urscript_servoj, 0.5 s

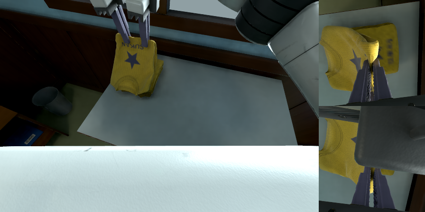R joints 100 -9 -85 40 90 -92 -24, 591 54 978, 13 6 -99, 95 -30 11, 7. L joints 105 18 -101 55 109 -86 -72, 616 130 978, 8 -13 -99, 95 -30 12, 7. Torso joints 306. Base. Head 0 60. Camera 136 0 1258, 50 0 -87, 0 -100 0
servoj([1.7402, -0.1565, -1.4890, 0.6933, 1.5740, -1.5994, -0.4173]) # right
rq_move(241) # right
servoj([1.8407, 0.3211, -1.7554, 0.9537, 1.8938, -1.5007, -1.2644]) # left
rq_move(242) # left
set_torso([0.306])
set_base([0.000, 0.000, 0.0000])
set_head([-0.0019, 1.0495])

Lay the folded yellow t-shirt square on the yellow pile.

servoj([1.6747, -0.1624, -1.5478, 0.6718, 1.4690, -1.4751, -0.4406]) # right
rq_move(240) # right
servoj([1.7705, 0.3112, -1.7818, 0.9403, 1.8403, -1.3130, -1.2874]) # left
rq_move(246) # left
set_torso([0.305])
set_base([0.000, 0.000, -0.0005])
